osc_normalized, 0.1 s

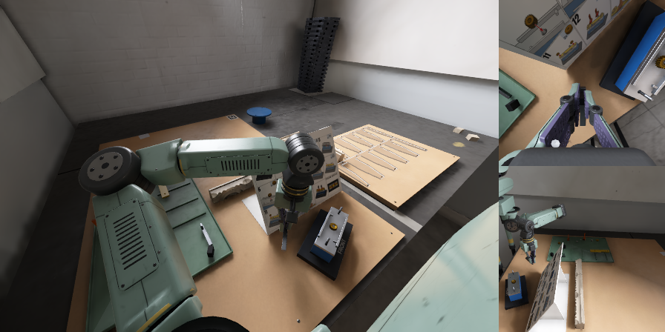R 423 -287 133, 0 1 -100, -71 -71 0, 6. Base. Camera 230 -45 576, 67 -41 -62, -52 -86 0

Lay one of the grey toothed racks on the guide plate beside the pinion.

[-0.041, -0.137, 0.004, 0.001, 0.002, -0.085, 1.00, 0.000, 0.000, 0.000]
